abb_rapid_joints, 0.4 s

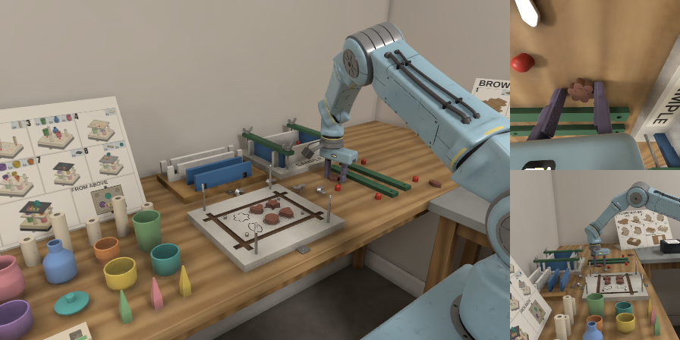R joints 10 60 -22 73 8 60 26, 648 -232 815, 0 0 -100, 98 18 0, 42. Torso joints 498. Camera -42 525 1251, 75 -53 -39, -58 -82 -1
MoveAbsJ [10.2,59.7,-21.7,73.5,8.1,60.2,26.2], vmax, fine, tool0;
g_MoveTo 42.3;
Set_torso [497.7];

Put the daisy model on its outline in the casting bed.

g_MoveTo 29.3;
